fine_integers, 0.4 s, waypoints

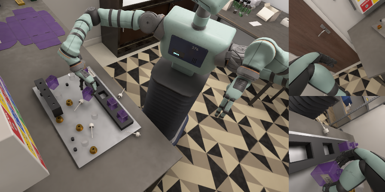R 487 -331 65, 26 3 -97, -12 99 0, 49, tips 12 9 104, 20 70 105, 5 70 105. L 413 227 311, 0 0 -100, -100 0 0, 81, tips 13 10 103, 18 -89 104, 3 -90 105. Base. Camera 905 119 784, -60 -22 -77, -49 86 14
48747,-33076,6452,-1744,28731,235,4885,1219,857,10450,1971,7005,10547,513,6997,10525,41319,22678,31088,22220,-22207,41,8060,1274,1034,10331,1782,-8907,10424,344,-8958,10523,0,0,0

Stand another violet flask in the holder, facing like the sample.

48769,-33095,6455,-1743,28730,236,3508,1227,1638,10454,1970,6308,10549,510,6257,10531,41333,22678,31079,22217,-22207,39,8060,1274,1034,10331,1782,-8907,10424,344,-8958,10523,16,11,2
